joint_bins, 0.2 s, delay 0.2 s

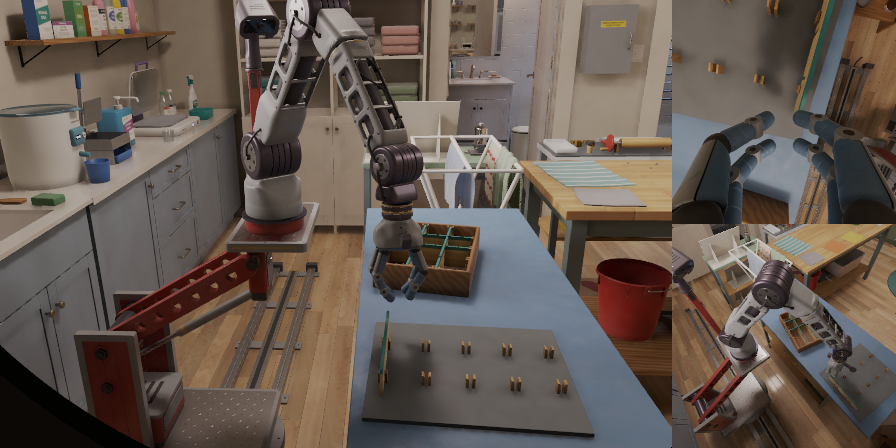R joints 53 32 110 -5 33 120, 573 -437 108, 2 -10 -99, -98 -20 0, 20, tips 18 -18 147, 18 18 147, -18 18 147, -18 -18 147. Torso joints 470. Base. Camera 537 -1489 620, -8 94 -33, 100 7 -2

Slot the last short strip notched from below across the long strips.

136 137 109 128 139 137 41 128 128 128 128 128 128 128 128 128 128 128 128 128 128 128 128
